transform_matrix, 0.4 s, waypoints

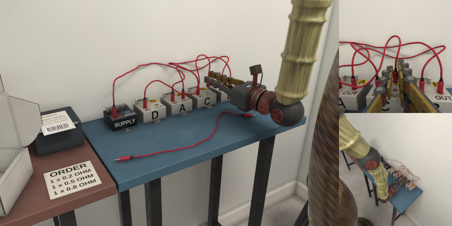R 633 -203 844, 100 -9 2, -9 -100 2, 9. Camera 29 509 1179, 67 -59 -44, -66 -75 -1
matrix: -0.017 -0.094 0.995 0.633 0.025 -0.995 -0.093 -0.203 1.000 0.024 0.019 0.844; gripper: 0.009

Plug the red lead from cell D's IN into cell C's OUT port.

matrix: -0.018 -0.094 0.995 0.632 0.088 -0.992 -0.092 -0.199 0.996 0.086 0.026 0.839; gripper: 0.000
